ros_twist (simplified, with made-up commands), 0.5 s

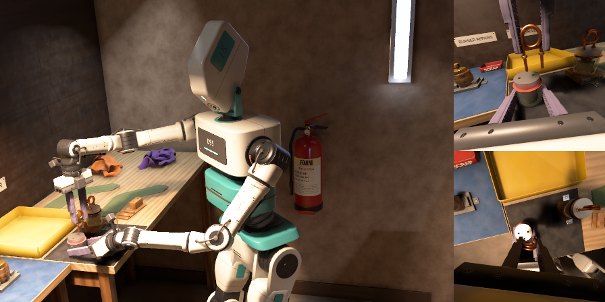R 601 -175 136, 0 0 -100, -92 -40 0, 35. L 625 -174 22, 55 -78 -31, -82 -57 0, 60. Base. Camera 954 1556 921, -46 -83 -32, -86 50 -6

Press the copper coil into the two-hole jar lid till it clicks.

right_twist: {linear: {x: 0.033, y: 0.019, z: -0.008}, angular: {x: -0.01, y: 0.02, z: 0.00}}
right_gripper: {position: 0.020}
left_twist: {linear: {x: 0.000, y: 0.000, z: 0.000}, angular: {x: 0.00, y: 0.00, z: 0.00}}
left_gripper: {position: 0.056}
cmd_vel: {linear: {x: 0.000, y: 0.000}, angular: {z: 0.000}}
